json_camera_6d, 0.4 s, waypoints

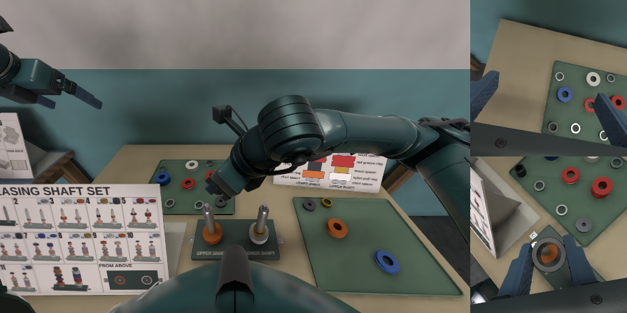R -38 55 347, -48 41 78, 54 -56 63, 35. L -409 -133 400, 0 19 98, 100 0 0, 110. Base. Head 0 41. Camera 1362, 0 -75 -66
{"right": {"position": [-0.038, 0.055, 0.347], "rotation": [-0.696, -0.717, -0.046, 0.537, -0.561, 0.630], "gripper": 0.035}, "left": {"position": [-0.409, -0.133, 0.400], "rotation": [0.004, -0.983, 0.185, 1.000, 0.004, 0.000], "gripper": 0.110}, "base": [0.000, 0.000, 0.000], "head": [-0.001, 0.721]}

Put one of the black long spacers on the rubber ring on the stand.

{"right": {"position": [-0.069, 0.091, 0.361], "rotation": [-0.700, -0.710, -0.082, 0.504, -0.572, 0.648], "gripper": 0.024}, "left": {"position": [-0.409, -0.133, 0.400], "rotation": [0.004, -0.983, 0.186, 1.000, 0.004, 0.000], "gripper": 0.110}, "base": [0.000, 0.000, 0.000], "head": [-0.001, 0.721]}
